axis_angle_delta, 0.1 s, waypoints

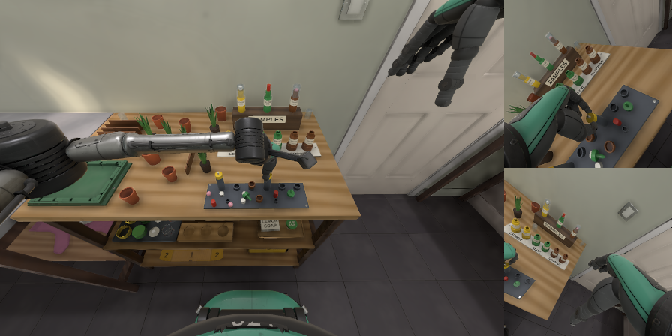R 425 -275 349, 0 -1 -100, 100 0 0, 96, tips 15 -12 123, 21 106 124, 4 106 125, -13 107 122, -28 104 102. L 446 -49 82, -1 0 -100, -93 37 1, 9, tips 15 -29 124, 15 -63 126, 6 -43 75, -10 -40 66, -21 -39 60. Base. Head 0 42. Camera 133 0 463, 66 0 -75, 0 -100 0

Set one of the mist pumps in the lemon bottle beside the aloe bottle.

right position: 0.0 0.0 0.0; rotation: 0.93 -0.37 0.06 0.5
left position: 0.0 0.0 0.0; gripper: 0.0; thumb: 0.0 -0.7 -0.2; index: 0.1 0.7 -0.2; middle: 0.0 0.0 -0.3; ring: 0.0 0.0 -0.3; little: 0.0 0.0 -0.2
base: 0.0 0.0 0.0
head: 0.0 -0.3
